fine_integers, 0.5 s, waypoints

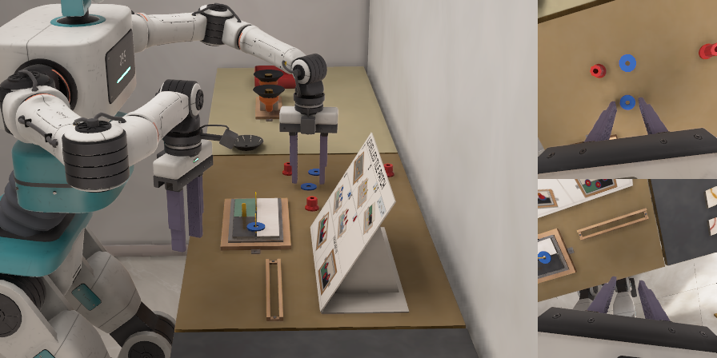R 295 -198 112, 0 0 -100, -33 -95 0, 51. L 486 299 25, 0 1 -100, 100 0 0, 51. Base. Camera 578 -1612 822, -9 92 -39, 100 9 -1
29470,-19840,11157,30984,-5184,-48,5077,48585,29929,2499,-22198,-22164,-43,5139,0,0,0

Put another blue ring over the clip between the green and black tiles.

29477,-19838,11174,30983,-5185,-49,5077,48637,29916,1233,-22302,-22083,-47,5139,-23,0,0
